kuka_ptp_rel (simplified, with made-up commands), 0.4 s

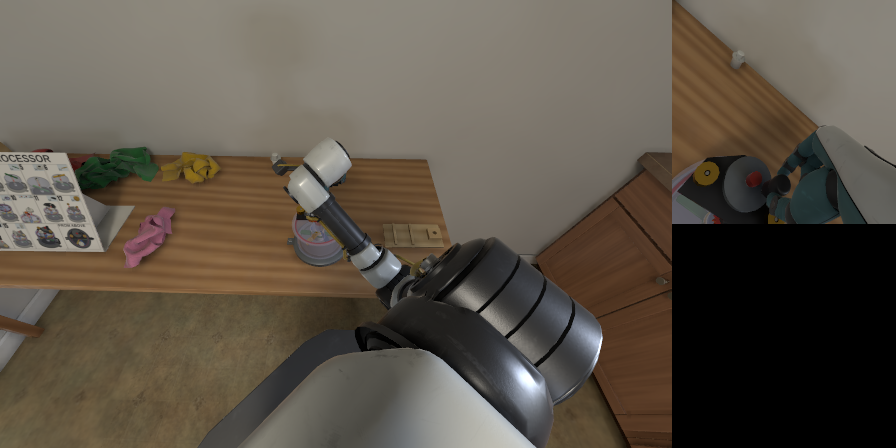R joints 10 20 119 -6 -103 40, 424 -374 177, -2 -2 -100, 74 -68 -1, 9, tips 16 29 124, 15 62 125, 7 45 62, -10 43 56, -22 42 51. Torso joints 456. Base. Head -43 53. Camera 45 -55 690, 44 -41 -80, -68 -73 0

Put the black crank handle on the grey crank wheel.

PTP_REL {A1 -0.84, A2 -0.31, A3 -0.47, A4 -0.35, A5 1.24, A6 0.24}
GRIP(0.0)
SET_thumb({thumb_x -1.2, thumb_y 0.3, thumb_z -0.8})
